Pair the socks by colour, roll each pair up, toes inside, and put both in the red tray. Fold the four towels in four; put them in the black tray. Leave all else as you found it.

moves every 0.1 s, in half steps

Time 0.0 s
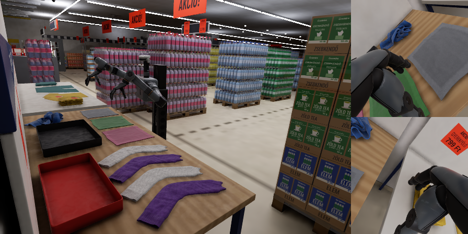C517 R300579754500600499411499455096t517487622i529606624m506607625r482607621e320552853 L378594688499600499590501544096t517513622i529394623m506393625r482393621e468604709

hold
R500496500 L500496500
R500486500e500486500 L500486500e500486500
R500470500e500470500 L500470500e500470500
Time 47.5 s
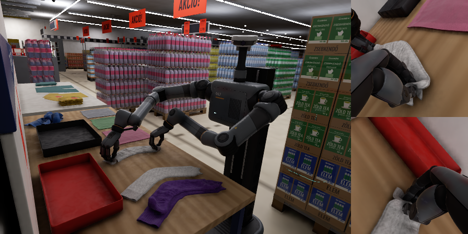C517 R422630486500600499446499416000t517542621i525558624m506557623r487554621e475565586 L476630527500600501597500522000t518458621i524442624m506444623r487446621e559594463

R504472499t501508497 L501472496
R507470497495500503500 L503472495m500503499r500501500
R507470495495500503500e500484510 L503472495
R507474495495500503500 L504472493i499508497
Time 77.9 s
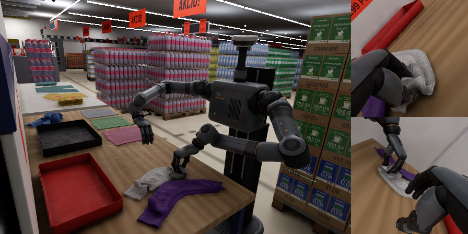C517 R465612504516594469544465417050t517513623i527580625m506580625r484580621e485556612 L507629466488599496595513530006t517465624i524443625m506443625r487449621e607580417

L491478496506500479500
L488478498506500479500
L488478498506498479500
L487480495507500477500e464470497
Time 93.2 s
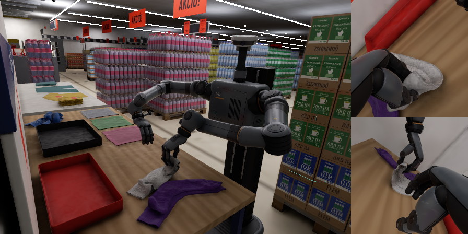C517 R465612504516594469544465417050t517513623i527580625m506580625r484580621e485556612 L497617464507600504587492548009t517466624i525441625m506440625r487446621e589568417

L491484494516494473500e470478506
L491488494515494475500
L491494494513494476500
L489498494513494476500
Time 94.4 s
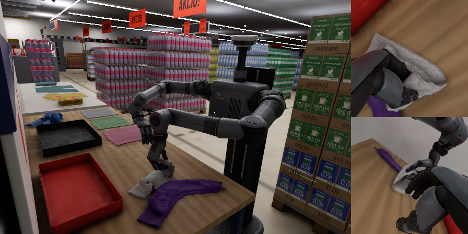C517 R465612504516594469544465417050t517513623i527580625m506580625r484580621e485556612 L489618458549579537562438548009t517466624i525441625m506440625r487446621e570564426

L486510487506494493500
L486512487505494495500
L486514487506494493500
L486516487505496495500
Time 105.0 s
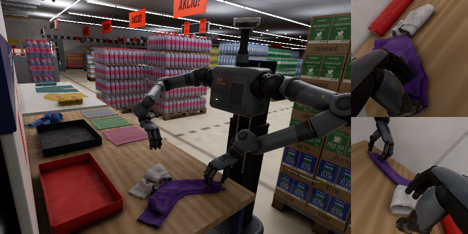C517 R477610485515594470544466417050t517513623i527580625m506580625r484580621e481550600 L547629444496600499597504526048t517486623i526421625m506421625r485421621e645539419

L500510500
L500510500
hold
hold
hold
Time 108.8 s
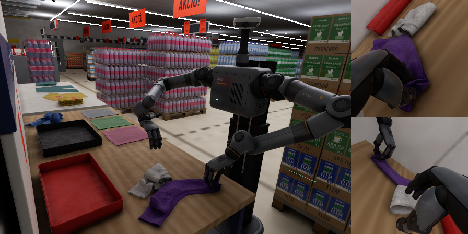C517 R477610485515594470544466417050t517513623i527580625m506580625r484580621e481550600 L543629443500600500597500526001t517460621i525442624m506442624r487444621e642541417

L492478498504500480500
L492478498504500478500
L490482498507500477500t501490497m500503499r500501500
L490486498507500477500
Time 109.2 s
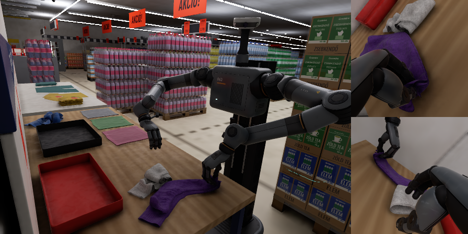C517 R477610485515594470544466417050t517513623i527580625m506580625r484580621e481550600 L542625443516599505595483525001t517460622i525442624m506442624r487445621e635537415

L489488496505500475500
L485490495506500473500i499508497m500503499
L482492496508500469500r500501500
L480494496508500469500t501489496
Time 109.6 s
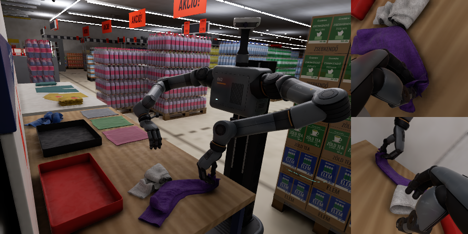C517 R477610485515594470544466417050t517513623i527580625m506580625r484580621e481550600 L540623442537593510590462524001t517460622i524442624m506443624r487446621e625535412

L478496496508500469500e432492492
L481498494508500471500
L481502494506500473500
L480504496505500476500
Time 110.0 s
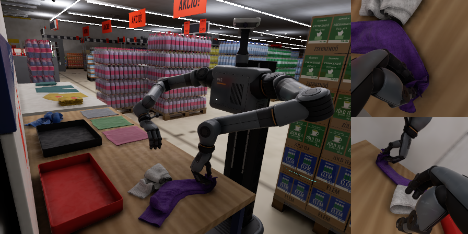C517 R477610485515594470544466417050t517513623i527580625m506580625r484580621e481550600 L536623441556582514579443521001t517460622i524442624m506443624r487447621e610535411

L478508496506500479500
L479512494506500479500
L479516494504500480500
L480516496503500484500
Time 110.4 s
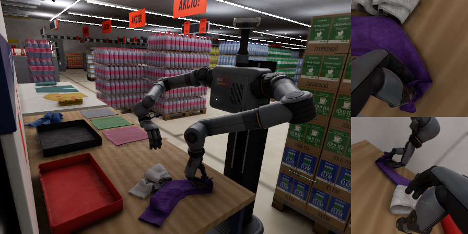C517 R477610485515594470544466417050t517513623i527580625m506580625r484580621e481550600 L532625440567572518569430518001t517460622i524442624m506443624r487447621e599538413

L488510498502500490500
hold
hold
hold
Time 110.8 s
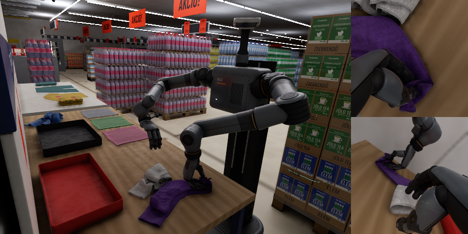C517 R477610485515594470544466417050t517513623i527580625m506580625r484580621e481550600 L531626440569570518567428518001t517460622i524442624m506443624r487447621e595539414

hold
L498502500495500515500
L498500500491500533500t501490496
L500498500490500537500t501493498i500506499m500502500r500499500
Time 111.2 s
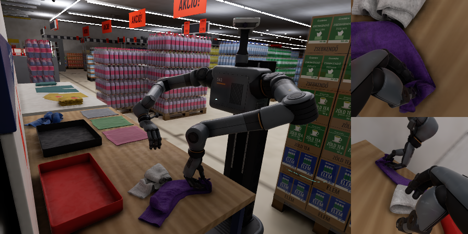C517 R477610485516594470544466417050t517513623i527580625m506580625r484580621e481550600 L530626439558580515578440521001t517460622i524442624m506443624r487447621e600538412

L500498500491500535500t500501500i500501499m500499500r500495500
L498502500493500533500t500507501i500498500m500497500r499493500
L498502500494500531500t500507501i500497500m500496500
L498502500492500529500t500509502i501494501m500495501r499494500
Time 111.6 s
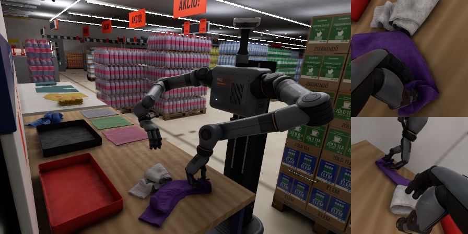C517 R477610485516594470544466417050t517513623i527580625m506580625r484580621e481550600 L529627439536593509590462524009t517466623i525440624m506440624r486440621e612539411

L498502500492500527500t500505501i500496501
L498502500495500525500t500505500i500496500m500496500r500495500
L498502500495500525500t500501500i500499500m500498500r500498500
L498504500495500524500t500504500i500496500m500496500r500496500e532510505
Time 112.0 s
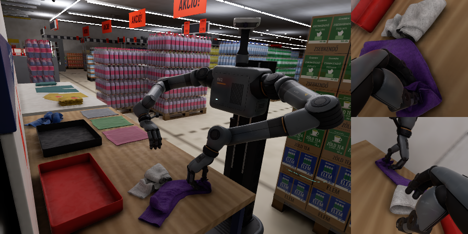C517 R477610485516594470544466417050t517513623i527580625m506580625r484580621e481550600 L527627439518598505595482525019t517471624i525436625m506436624r486435621e620541412

L498506500493500523500t500502500i500498500m500498500r500498500
L496506501493500523500t500506500i501495500m500495500r500495500
L498506500496500522500t500502500i500499500m500499500r500499500
L498506498496500518500t500507500i501494500m500495500r499495500
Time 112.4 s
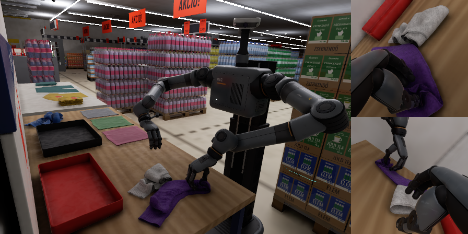C517 R477610485515594470544466417050t517513623i527580625m506580625r484580621e481550600 L526628438502600501597498525027t517475624i525432625m506432625r486432621e626544413

L498504500497500516500t500503500i500498500m500498500r500498500
L498504502498500512500t500508499i501494500m500494500r499494500
Lt501504499i500499500m500498500r500498500
L500500500500500502500t501508499i501494500m500494500r499494500
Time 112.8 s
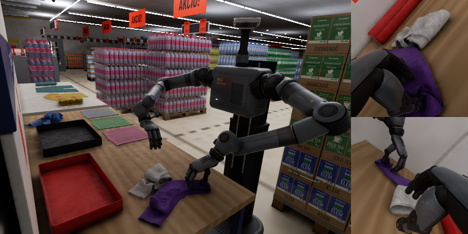C517 R477610485515594470544466417050t517513623i527580625m506580625r484580621e481550600 L526628439495600499597505525037t517481623i526427625m506427625r485427621e630547415

L502494500t501506500i500497500m500497500r500497500
L504484501500500498500t501509500i501494500m500494500r499494500
L506476501501500496500i500497500m500497500r500497500
L508472502501500494500t500505501i500495500m500495500r500495500
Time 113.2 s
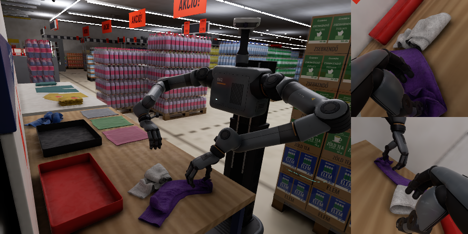C517 R477610485515594470544466417050t517513623i527580625m506580625r484580621e481550600 L527625439496600499597504525051t518489623i526422625m506422625r485422621e630545414

L508470502502500492500t499500501
L504480501t499498501
hold
Lt500498500
hold
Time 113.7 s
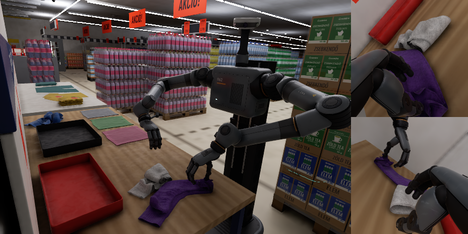C517 R477610485515594470544466417050t517513623i527580625m506580625r484580621e481550600 L528621439499600500597501525052t517488624i527419625m506419625r484419621e630541414

L502500500i500501500r500501500
L516500501498500508500t500499500m500501500
L530502504497500516500m500501500
L537504508496500518500t500496500i500502500e548496514
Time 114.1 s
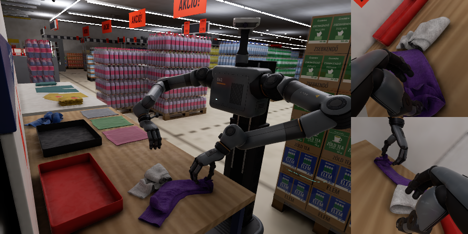C517 R477610485516594470544466417050t517513623i527580625m506580625r484580621e481550600 L531621440492600498596508525051t517487624i527420625m506419625r484420621e635541415

L535506507495500515500t500498500i500501500m500501500r500501500
L527508506495500513500t500496500i500502500m500501500r501506500
L522508504498500510500t500500499i500501500r500502500
L516510503499500506500t500500499m500501500
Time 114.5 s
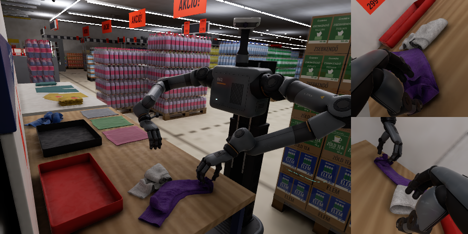C517 R477610485516594470544466417050t517513623i527580625m506580625r484580621e481550600 L537623441483598495595518525047t517484623i526422625m506420625r485423621e643541418

L510510502499500506500t500501500m500501500
L506510501
L502512500
L500514500
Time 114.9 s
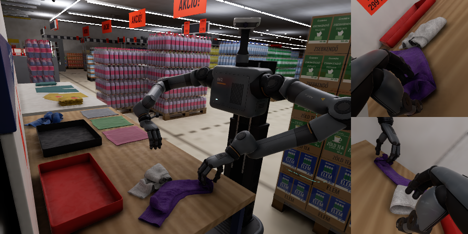C517 R477610485515594470544466417050t517513623i527580625m506580625r484580621e481550600 L538625441481598495595520525047t517485624i526422625m506421625r485422621e645543419

L500516500
L500518500
L500518502
L500512500
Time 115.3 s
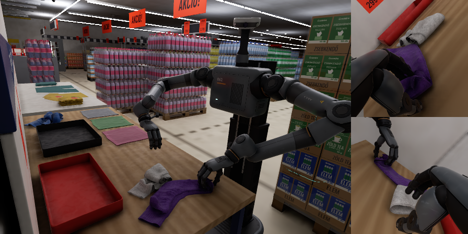C517 R477610485515594470544466417050t517513623i527580625m506580625r484580621e481550600 L538629441481598495595520525047t517485624i526422625m506421625r485422621e644546419

hold
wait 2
L498502500t500498500i500501500r500504500
L496502499t500494500i500503500m500502500r500506500
L495502497t500490499i500506499m500503499
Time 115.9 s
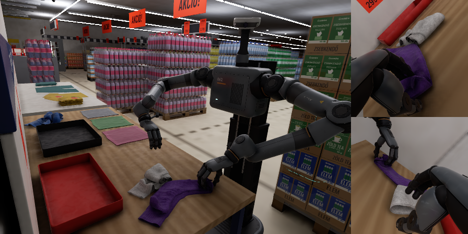C517 R477610485515594470544466417050t517513623i527580625m506580625r484580621e481550600 L537629441481598495595519525043t517483624i526423625m506422625r485426621e644546419

L495502497t500492499i500504499
L494502499t501491498i500506499m500504499r500503500
L496500499t500497500i500503500m500503500r500503500
L496500499t500502501i500500501m500501501
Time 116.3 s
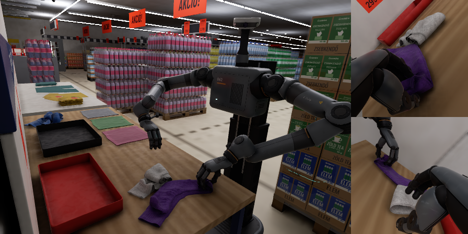C517 R477610485515594470544466417050t517513623i527580625m506580625r484580621e481550600 L536629440481598495595520525030t517474622i526429624m506426624r485430621e643547419

L496500499t499501501i500503501m500505501r500505500
L496500499t500499501m500504501
L496500499t500497500i500505500m500507500r501506500
L496500499t500496500i499506500m500505500
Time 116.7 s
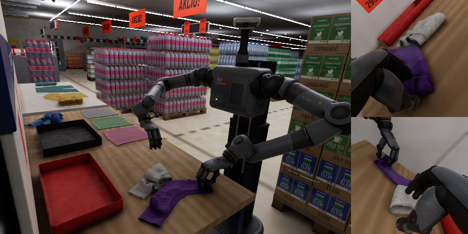C517 R477610485515594470544466417050t517513623i527580625m506580625r484580621e481550600 L535629440481598495595520525026t517474623i525432625m506431625r486435621e643547419

L496500499t500496500i499506500m500506500r501506500
L496500499i499506500m500505500
L496500497t500494500i499506500m500506500r500506499
L496500497t500496500i499506500m500506500
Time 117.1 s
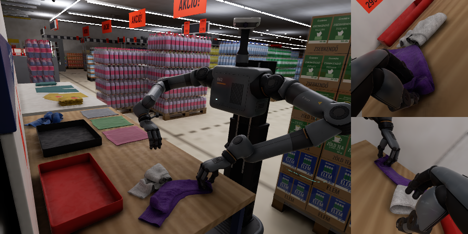C517 R477610485515594470544466417050t517513623i527580625m506580625r484580621e481550600 L534629440481598495595520525015t517469624i525439625m506437625r486441621e642548419

L496500499t500496500m500506500
Lt500496500
Lt500498499i500503499m500502499r500503500
Lt500493498i500506498m500503498r501506500
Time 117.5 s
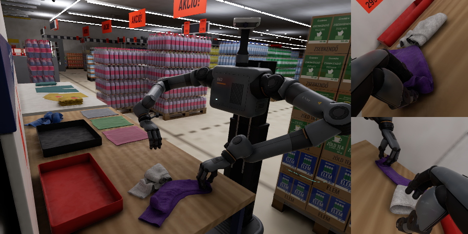C517 R477610485515594470544466417050t517513623i527580625m506580625r484580621e481550600 L534629440481598495595520525008t517466623i524443625m506441625r487444621e642548419

Lt501490497i499508497m500504498
Lt501490497
Lr500502500
hold
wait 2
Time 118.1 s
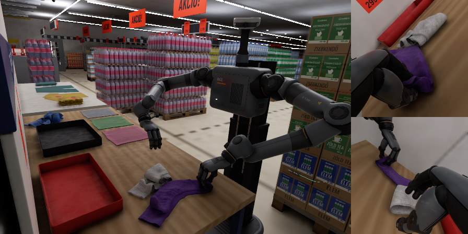C517 R477610485515594470544466417050t517513623i527580625m506580625r484580621e481550600 L534629440481598495595520525003t517463623i524445624m506442624r487449621e642548419

L496490497502500488500
L493478496507500475500
L490474498508500469500
L492476498509500467500
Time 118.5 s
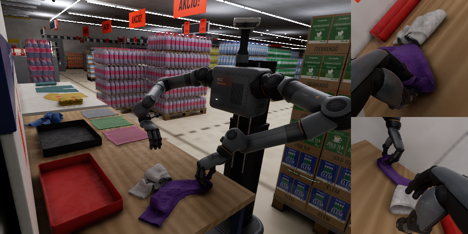C517 R477610485515594470544466417050t517513623i527580625m506580625r484580621e481550600 L533625439499600500597501525003t517463623i524445624m506443624r487449621e636542415

L492480498509500467500
L492482498509500467500
L490484498509498467500e444470486
L487488495509498465500
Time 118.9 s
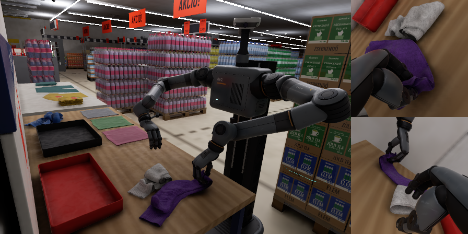C517 R477610485515594470544466417050t517513623i527580625m506580625r484580621e481550600 L532622439523597506594476525003t517463623i524445624m506443624r487449621e625535412

L484490497509500465500
L484490497509500465500
L484492497507500467500
L484496497508500471500
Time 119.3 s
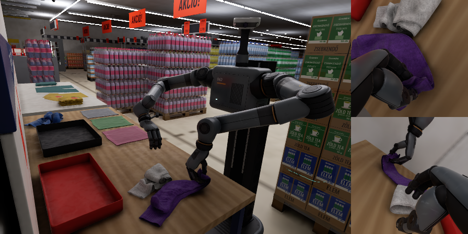C517 R477610485515594470544466417050t517513623i527580625m506580625r484580621e481550600 L530620438547587512585451522003t517463623i524445624m506443624r487449621e610533411

L484500497507500475500
L484504497505500476500
L482508496504500478500
L482512496506500481500
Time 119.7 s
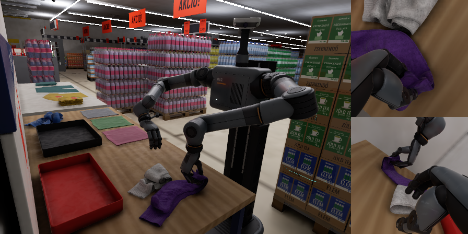C517 R477610485515594470544466417050t517513623i527580625m506580625r484580621e481550600 L526621438561577516575436519003t517463623i524445624m506443624r487449621e599534412

L485514495504500482500
L485516495504500482500
L482520496503500486500
L482522496502500490500
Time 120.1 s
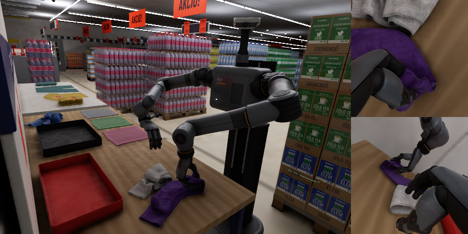C517 R477610485515594470544466417050t517513623i527580625m506580625r484580621e481550600 L523624437570569518567427517003t517463623i524445624m506443624r487449621e589538415

L491514496501500494500
L498504500500500498500
hold
hold
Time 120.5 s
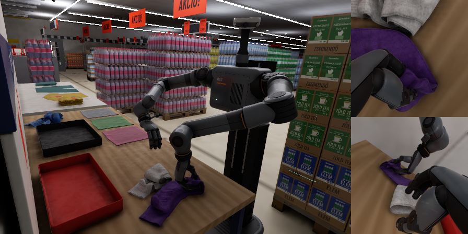C517 R477610485515594470544466417050t517513623i527580625m506580625r484580621e481550600 L522625437571567519565426517003t517463623i524445624m506443624r487449621e586540416

L498500498495500515500e522488490
L496500497492500529500t501495499i500503499m500501500r500498500
L498498498491500535500t500500501i500498500m500498500r499493500
L500500500491500535500t500504501i501494501m500496501r499492500
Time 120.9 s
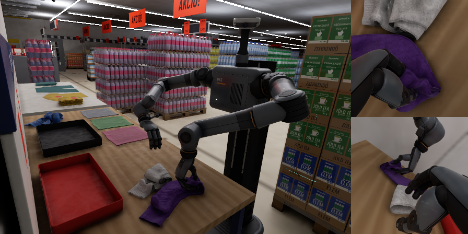C517 R477610485516594470544466417050t517513623i527580625m506580625r484580621e481550600 L521626436556582514579442521004t517464623i524444624m506442624r487445621e594537414

L498502500494500531500t500506501i501492501m500494501r499491500
L496502499494500529500t500504500i500495500m500497500r500495500
L496502499492500527500t500505500i500495500m500496500r500495500
L498502502493500523500t500502500i500499500m500499500r500498500
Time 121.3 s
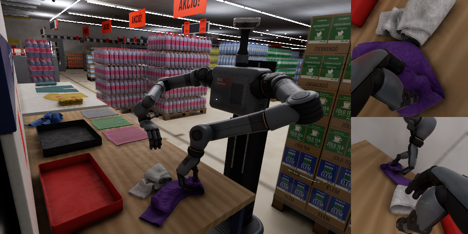C517 R477610485516594470544466417050t517513623i527580625m506580625r484580621e481550600 L520626436537592509589462524016t517470624i525437625m506437625r486438621e604538412

L498502502496500522500t500504500i500496500m500496500r500495500
L496502499496500522500t500502500i500498500m500498500r500497500
L496504499496500522500t500505500i501494500m500494500r499494500
L496504499496500520500t500502500i500498500m500498500r500498500
